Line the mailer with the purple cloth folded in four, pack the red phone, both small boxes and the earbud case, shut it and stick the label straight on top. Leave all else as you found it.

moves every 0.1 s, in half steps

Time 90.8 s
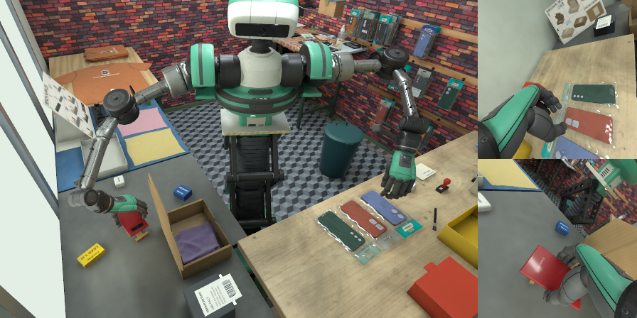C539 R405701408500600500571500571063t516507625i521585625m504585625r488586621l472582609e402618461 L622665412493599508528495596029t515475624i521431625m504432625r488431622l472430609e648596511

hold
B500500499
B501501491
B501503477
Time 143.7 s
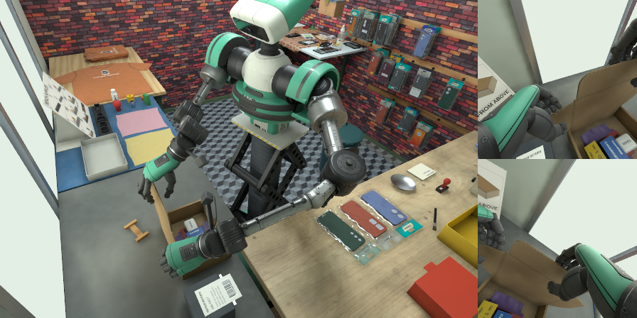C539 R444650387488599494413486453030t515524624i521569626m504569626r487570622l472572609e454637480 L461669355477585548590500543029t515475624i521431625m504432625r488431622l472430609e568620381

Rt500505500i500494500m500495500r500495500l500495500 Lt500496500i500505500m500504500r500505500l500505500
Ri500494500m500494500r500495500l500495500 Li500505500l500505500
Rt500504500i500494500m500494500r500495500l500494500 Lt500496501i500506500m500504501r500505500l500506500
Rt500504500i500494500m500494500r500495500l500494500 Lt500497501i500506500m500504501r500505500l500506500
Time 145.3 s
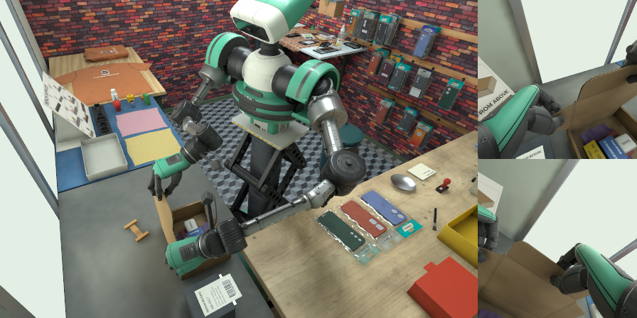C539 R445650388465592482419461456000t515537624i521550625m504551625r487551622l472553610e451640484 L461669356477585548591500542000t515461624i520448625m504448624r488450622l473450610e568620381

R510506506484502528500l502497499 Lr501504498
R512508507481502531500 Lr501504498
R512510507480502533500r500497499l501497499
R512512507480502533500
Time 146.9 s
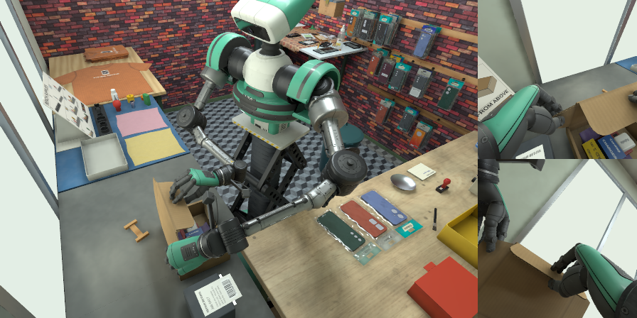C539 R456661394426553459454415475020t515527626i522560628m504565629r486560625l472554610e454649490 L462669356477585548591500542000t515462624i521449625m504448624r488449622l473450610e568621381

R489546507511502483500t500499498i499505497m500500497r501505498l500514500 Li499508496r500505497
Rt500495498i499512495m500503497r501514498l500516500
R488516498t500491499i499519496m500503495r501510498l500511500 Li498510495
Rt500493500i499515497m500506498r501508499l501508499
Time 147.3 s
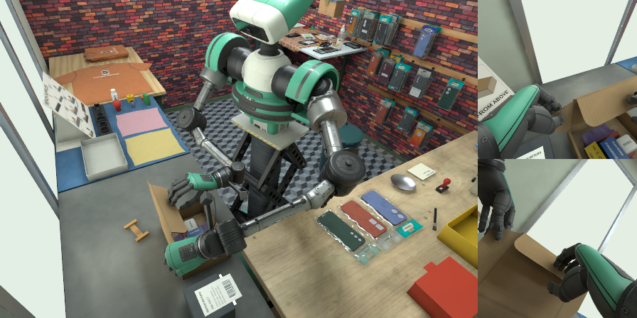C539 R455667395428558462449419472035t515522624i521573624m505570624r487570622l472569610e455650492 L461669355477585548590500543000t516461624i520447625m504448624r487451621l473450610e568621381

Rt500499501i500504501m499503499l500505499
Rt500501500i500496501m499502500
L502498501
Ri500496501m500500501 L502498501
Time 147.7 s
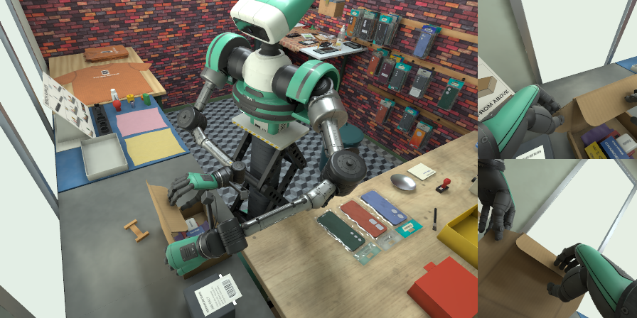C539 R455667395428558462449419472036t515522624i521574625m504573624r488572622l472574609e455650491 L462669356477585548591500543000t515461624i520447625m504448624r487451621l473450610e568620381

Lt501483493i500513495m501503498r501503499
Rm500499501
Ri500497500
Rm500498501
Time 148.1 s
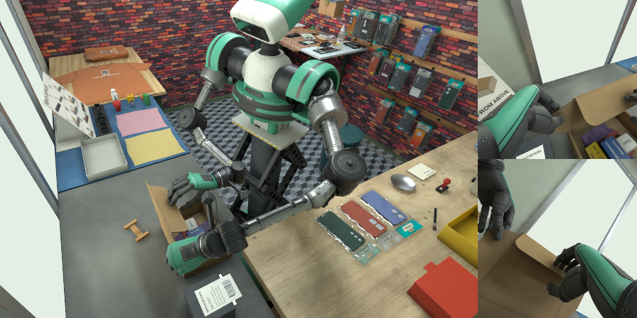C539 R455667395428558462449419472036t515522624i521573626m504573625r488572622l472574609e455650491 L462669356477585548590500543000t515461624i520447626m505448624r488451621l473450610e568620381

R505482504505500491500m500500501r500498500l500498500e493492496
R518444513512500479500t500505499i500495499m500499500e488486493
R526420522515500470500t500511498i500493498m500498499r500497500l500498500e488484493
R526418528514498468500t500508499i500495499r500496500l500496500
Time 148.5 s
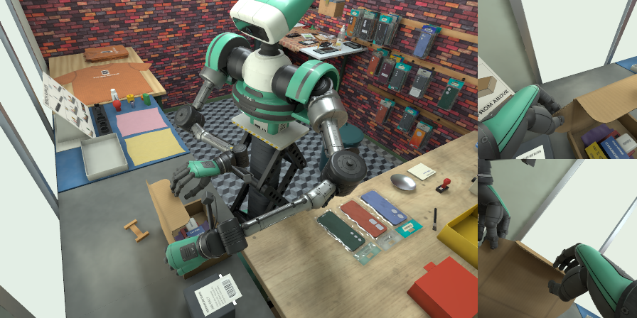C539 R460656398439572466437430466025t515529623i521567625m504571625r488569622l472572609e453648491 L462669356477585548591500542000t515461624i520448625m505448624r487451621l473450610e568620381

R506424539507496467500t500504500r500499500l500499500
R475434555497492466500t500502500i500499500m500498500
R447444566490490468500t500504500i500497500m500497500
R429454571489490470500t500495501i500502501m500501501e441506589
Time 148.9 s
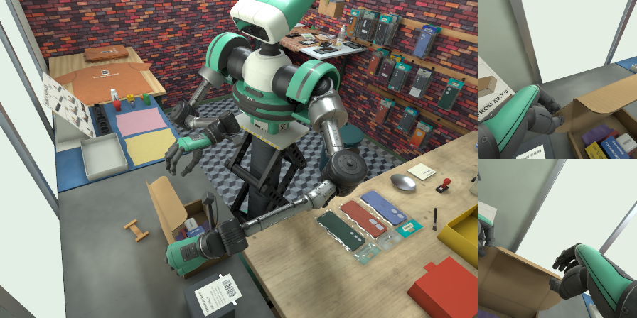C539 R454643409460583461424446463019t516532623i521564625m504569625r488569622l472571609e446649499 L462669356477585548591500543000t515461624i520448625m505448624r487451621l473450610e568620381

R419472568489490470500i500503501m500499501e443504601
R410500560492488469500e452506616
R408528548495488472500e465504622
R408550538496490473500i500501500e476498618
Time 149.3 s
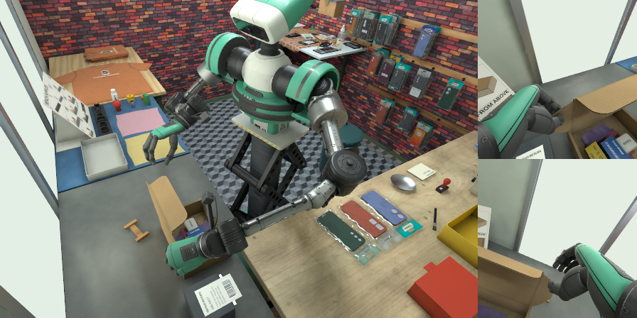C539 R436645421482587454418461459027t515526624i521568625m504568626r488569622l472571609e436650523 L462669356477585548591500542000t515461624i520448625m505448624r487451621l473450610e568620381

R419566528498490472500e486492606
R431580520497488469500e493492589
R449580514499488467500e497492566
R469574508501488467500e500494544
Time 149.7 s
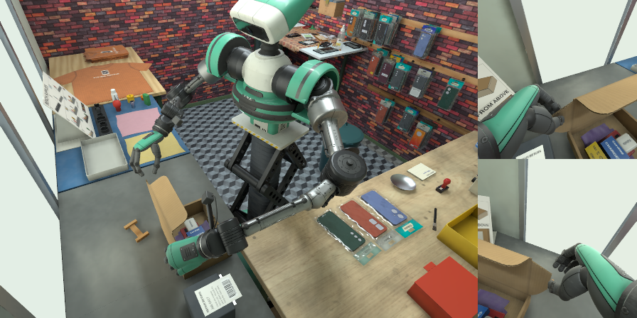C539 R424661425506588452415480452027t515526624i521568625m504568626r488569622l472571609e434648541 L462669356477585548591500543000t515461624i520448625m505448624r487451621l473450610e568620381

R484558507503488466500
R487542512504488464500
R488526514505492473500
R495510509503496487500
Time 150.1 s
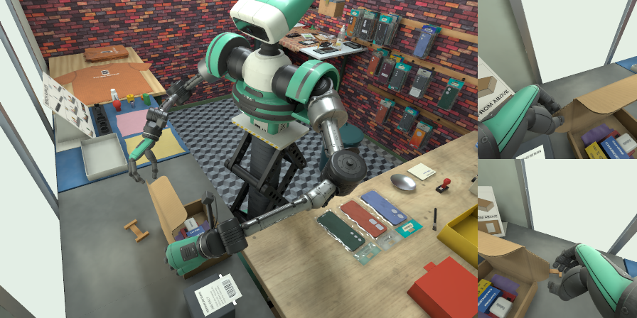C539 R422669427528585456416500446027t515526624i521568625m504568626r488569622l472571609e434646546 L462669356477585548591500543000t515461624i520448625m505448624r487451621l473450610e568620381

hold
hold
hold
hold
R505498475 Lt500483493i500511495
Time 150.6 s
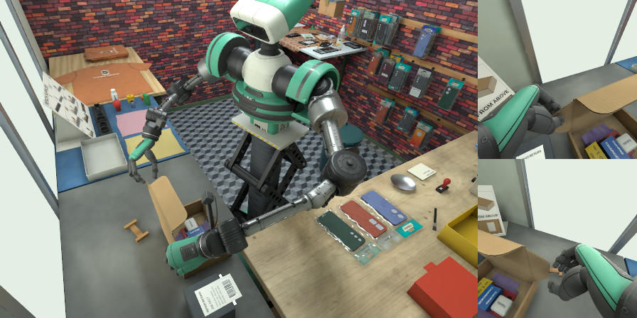C539 R422669427529585456416500445027t515526624i521568625m504568626r488569622l472571609e434646547 L462669356477585548591500542000t515461624i520448625m505448624r487451621l473450610e568620381

R509498452
R519500443
R525500448
R521500468
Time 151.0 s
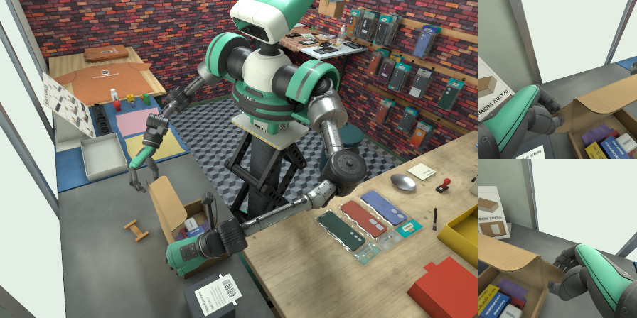C539 R426669416529585456416500445027t515526624i521568625m504568626r488569622l472571609e435649535 L461669356477585548591500542000t515461624i520448625m505449624r487451621l473450610e568620381

hold
hold
Rt500502500i500497500m500497500r500497500l500497500
Rt500504500i500495500m500494500r500495500l500495500
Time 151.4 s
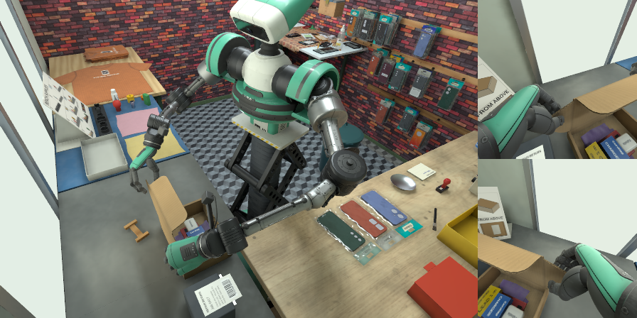C539 R427669415529585456416500445025t515527624i521567625m504567626r488567622l472569609e435649534 L462669356477585548591500543000t515461624i520448625m505449624r487451621l473450610e568620381

Ri500495500r500495500
Rt500503501i500495500m500494500r500495500l500495500
Rt500503501i500495500m500494500r500495500l500495500
Rt500504500i500495500m500494500r500495500l500495500
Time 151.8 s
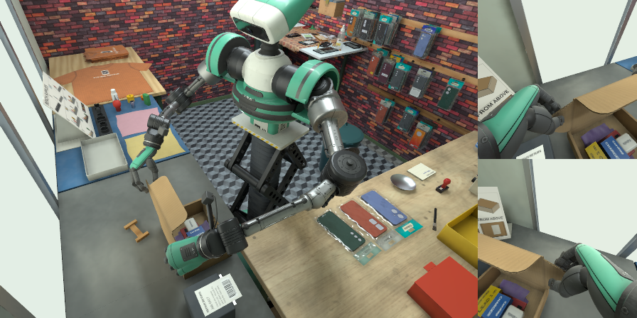C539 R427669415529585456416500445014t516531625i521561626m504559626r488561622l472563609e435649534 L462669356477585548591500543000t515461624i520448625m505449624r487451621l473450610e568620381

Rt499506500i500494500m500494500r500494500l500495500
Rt499506500i500494500m500494500r500494500l500495500
Rt500505500i500494500m500499500r500494500l500495500
Rt500506499i500494499m500501499r500495500l500495500
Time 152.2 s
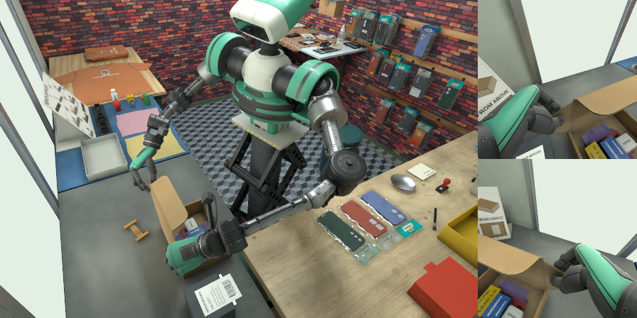C539 R427669415529585456416500445002t515537625i521555626m504554626r488554622l472557609e435649534 L462669356477585548591500542000t515461624i520448625m505449624r487451621l473450610e568620381

Rt500506499i500499499l500495500
Rt500503500i500498500m500499500r500497500
Rt501507497i499494498m500496499r500496499l500495500
Rt502514494i499489496m501494498r500497498
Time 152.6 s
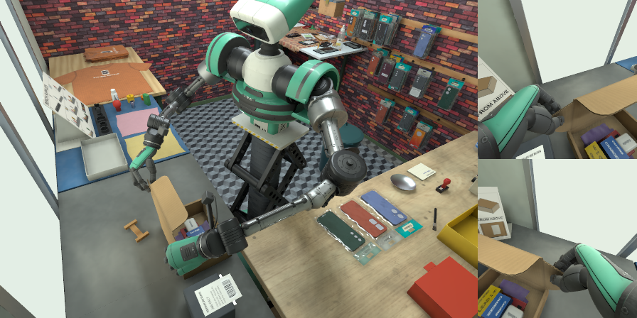C539 R427669415529585456416500445000t515539624i521554626m504553625r487551622l472551609e435649534 L462669356477585548591500542000t515461624i520448625m505449624r487451621l473450610e568620381

Rt502520491i499486494m501494497r500496498
Ri499488495m500496498
Rr501498499
R500496500r501497499 L500498500
Rt502519493 L498498499
hold
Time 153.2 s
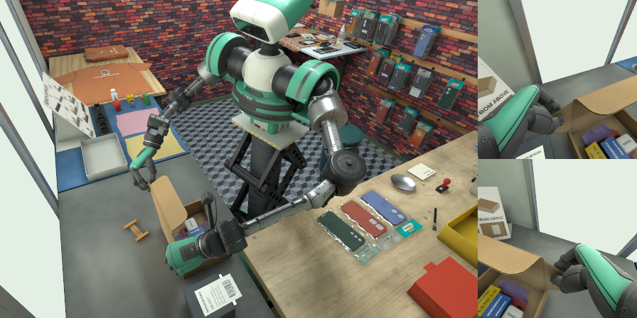C539 R427669415529585456416500445000t515540624i521553626m504552624r488550622l472550609e435649534 L461669355477585548591500542000t515461624i520448625m505449624r487451621l473450610e568620381

hold
Li501511496r501504498
hold
R503498503498506499500 L503498500500494500500
R505498504498516499500 L505498504500482500500i498509496
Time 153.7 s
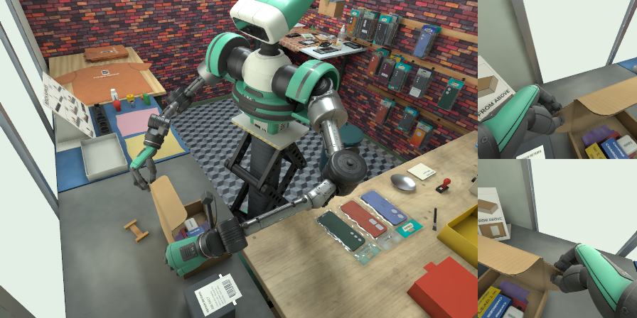C539 R427669415528585455415500448000t515540624i521553626m504552624r488550622l472550609e435650534 L461669355476585548589500545000t515462624i522448625m505449624r488451621l473450610e569620381

R509498505500524500500 L509498505498474499500
R512498505500526500500 L510498506500472500500
R512498505500526500500 L510498506500472500500
R509500505500526500500 L509498508500472500500
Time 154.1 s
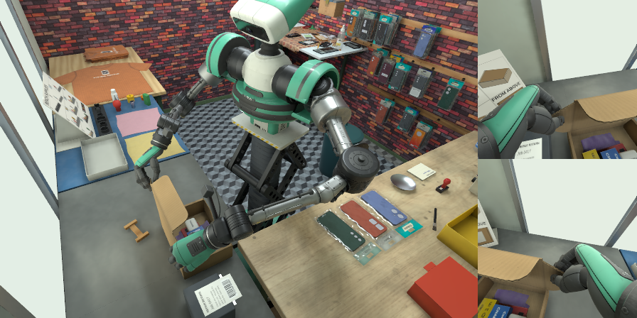C539 R428669416519585450407500464000t515540624i521553626m503553625r487551622l472550609e439653532 L463669356467585541578500562000t515461624i520448625m505448624r488450622l473450610e576618381

R507498504502528501500e513510482 L508498506500470500500
R510498503502530501500e513510475 L508498506500468500500
R512498502500532500500t502519492r501494497 L508498509500466500500
R513498503498534499500 L509500511503466500500
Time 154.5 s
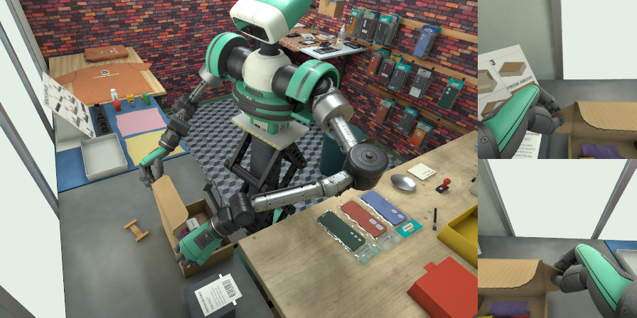C539 R430669417507585448401500486000t514539624i520552625m503553625r487553623l472550609e442656527 L464669358459585532562500578000t514462624i520449625m505448624r487449622l473450610e581615382

R513498503500534500500 L507498511503466500500
R514498499500534500500 L507500511500466500500i500508497r501507496
R514500499500534500500 L505500512500464500500
R514498499500534500500 L505500512502464501500
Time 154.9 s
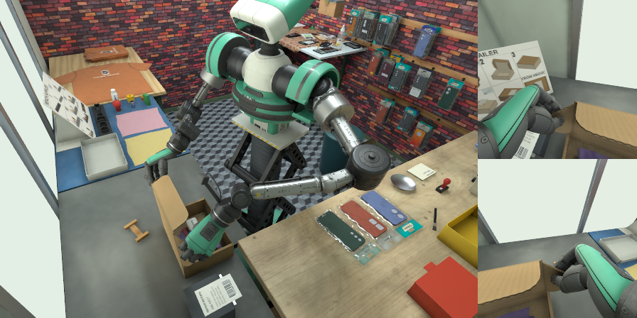C539 R432669417494585447401500510000t514539624i520552625m503553625r487553622l472550609e447659520 L466669360452585521541500591000t514462624i521449625m505448624r487449622l473450610e583616383

R515498497500532500500 L502498513502466501500e493504499
R512498495500530500500 L501498514502470501500
R514500493500528500500 L501498514501472498500
R514500493500526500500e518498460 L500502516501474498500
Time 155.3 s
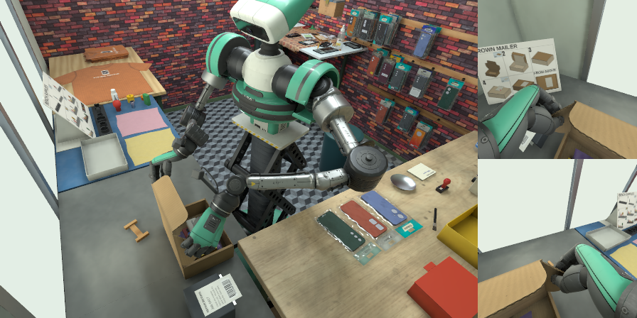C539 R434669416483585450405499531000t514540624i521552625m503553625r487552622l472550609e452660512 L466668361448585511521500598000t514461624i521448625m505448624r487449621l473450610e582618383

R522500495498522499500t501510497i500495498m500498499r501497499 L505502522502478501500t501491497i499504498m500502499r501503499
R535502496498516499500t500499500i500499500m500500501r500501500 L511504533502484501500t500501500i500501500m500500501r500499500
R543502492500508500500i500500499m500501500r500502500l500501500 L514504543501490498500i500500499m500499500l500499500
R543502484501502498500t500497500i500499499m500502500r500503500l500502500 L505502546t499502500i500500499m500498500r500497500l500498500
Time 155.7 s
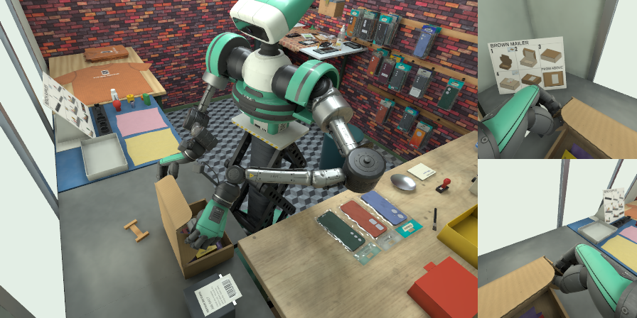C539 R440669416477585452409499541002t514539624i521559627m503554625r487553622l472550609e457660506 L469669367447585505510501600002t515462624i522443627m505447624r487449621l473450610e582619383

R538502477501496498500t500499500i500496498m500500499r500501500l500501500 L495502543503504500500i500503499m500500499r500499500l500499500
R529502475500486500500t500499500i500494498m500501499r500501500l500501500 L489502538503514500500t500501500i500504499m500499500r500498500l500498500
R505502494500476500500t499495500i499497498m500505500r500506500l500505500 L495502509501524498500t499505500i500502498m500494500r500493500l500495500
R474500525500466497500t498488500i500499497m500511501r500511500l499515500e456502565 L509502468501534498500t498512500i500495498m500487501r500489500l500483500
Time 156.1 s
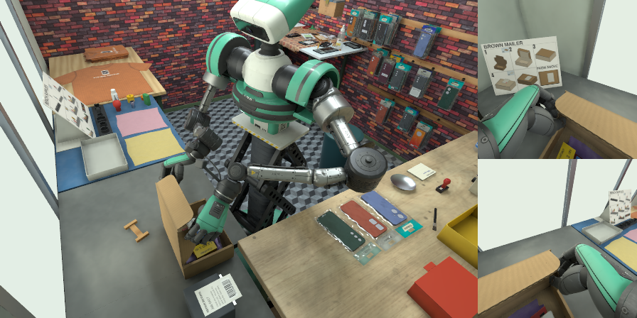C539 R443669414482585450405499532012t516534624i520566627m503557625r487557622l473554609e458660505 L469669371448585510520500598012t516467624i521436627m505443624r487444621l473446610e583619383

R461500546500462497500t498493500i501492496m500506501r500508500l500509500 L522500446503538500500t497506500i500503497m500494501r500492501l500490500
R472498552500462500500t499492500i501500497m501508501r500509500l500512500 L531498450500538500500t499508499i500496497m500492501r500490501l500489500
R488500548500462500500t500491500i501508500m501510500r500510500l500510500 L536496467500536500500t500508500i500492499m500490501r500489500l501491500
R498498540500462500500t501489500i500515501m501513500r500510500l500512501 L535496477500536500500t501510500i500487500m500487500r500487500l500489500
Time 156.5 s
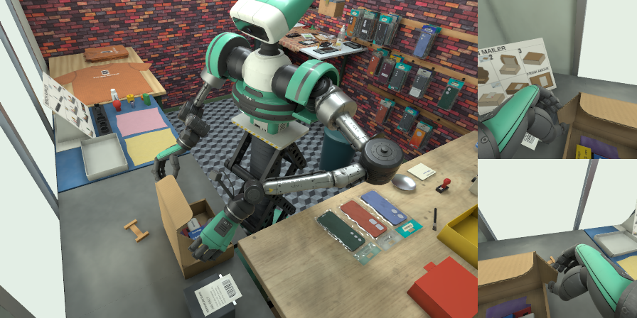C539 R439669424497585447400500505030t514523624i521567624m504569626r487570622l472569609e449660524 L475669362453585524545499589032t514478624i521431624m505431625r487431621l473430610e591613385

R499500533500464500500t501492500r500509500l500512500 L530498480500536500500i500490501r500490500l500489500
R493500523501464498500 L518500481500536500500
R487500512501464498500e468474554 L504500483500536500500t500501500
R482500500500464500500e467470543 L490500484500536500500
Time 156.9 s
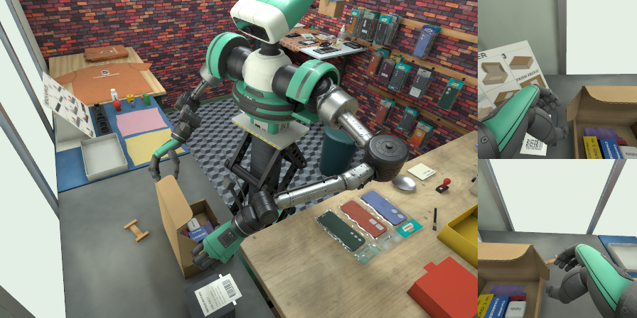C539 R438669428511585449402500479044t515517624i521576625m504576626r487576622l472579609e443656537 L478669359461585536567499574044t515483624i521424625m505424625r487423622l473422610e593611385

R475500489500464500500 L479498485500536500500
R472498484498464499500 L473498485500536500500
R471498481498464499500 L470500485500536500500e449514486
R473498482500464500500 L469500487499536502500
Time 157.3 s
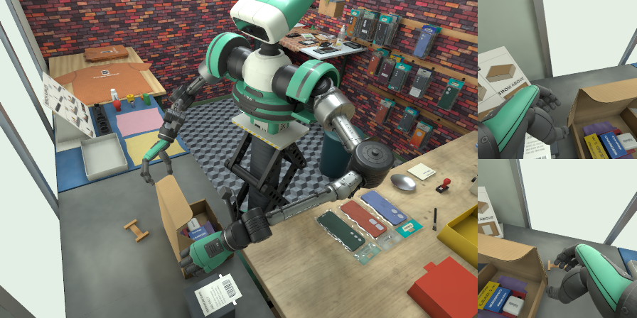C539 R433669425524585453411500454044t515517624i521576625m504576626r487576622l472579609e437651542 L473669355472585545584499555044t515483624i521424625m505424625r487423622l473422610e584614382

R471498481500466500500 L469498487499536502500
R471498481500466500500 L471500488500536500500
R471500481500464500500 L472500487500536500500
R473500482498464499500 L469500487500536500500
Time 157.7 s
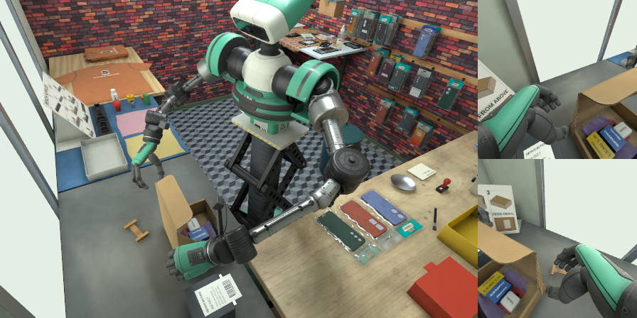C539 R427669421535585461426500433044t515517624i521576625m504576626r487576622l472579609e432645541 L467668353484585551595500531044t515483624i521424625m505424625r487423622l473422610e569618381

R473498482498464499500 L469500487500536500500
R473498480500464500500 L469500487500536500500
R479498485500472500500 L478500492499526502500
R491498492 L490500497499512502500
